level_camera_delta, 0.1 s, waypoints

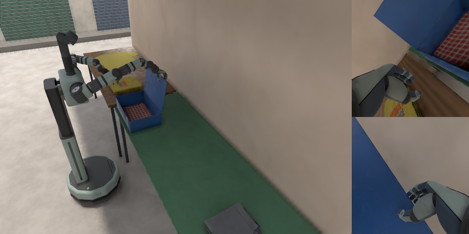R -106 914 1789, 11 99 8, 80 -13 59, 37, tips 13 15 104, 18 64 105, 3 65 105, -10 63 102. L -593 1107 2060, 7 100 3, -93 8 -37, 25, tips 12 -21 105, 18 -58 105, 3 -58 105, -11 -59 103. Base. Camera 1330, 1 59 80, 100 -2 0

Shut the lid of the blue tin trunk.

R497506499500500498490t500504500i500494500m500494500r500494500 L501499500500501501501t500500500i500500500m500500500r500500500 B500500500
